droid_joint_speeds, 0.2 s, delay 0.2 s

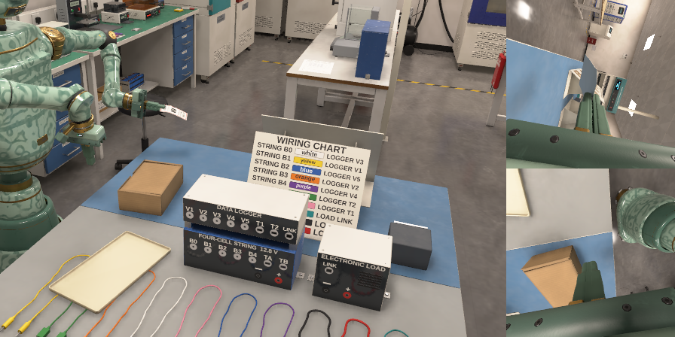R joints 116 46 -118 110 125 -75 -11, 448 -187 192, 0 17 -98, -100 0 0, 0. L joints 74 80 -122 129 -25 -84 61, 449 374 163, 99 11 -11, 10 2 99, 0. Torso joints 354. Base. Camera 1202 -1392 893, -18 87 -46, 97 23 5

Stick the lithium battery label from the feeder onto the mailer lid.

[-0.10, -0.19, 0.05, -0.31, -0.01, 0.00, -0.13, 1.00, -0.10, -0.65, 0.13, 0.03, 0.50, -0.61, -0.08, 1.00, -0.001, 0.000, 0.002, 0.00]
